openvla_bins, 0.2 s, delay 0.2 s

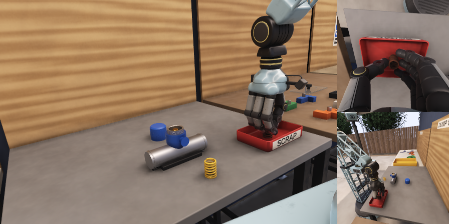R 312 39 734, 10 95 30, -85 24 -48, 25, tips 0 -23 176, 30 16 177, 0 25 179, -30 15 177. Camera 329, -9 -95 -30

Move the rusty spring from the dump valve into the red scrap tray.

128 128 128 128 128 128 42 128 123 130 128 128 128 128 138 131 128 128 128
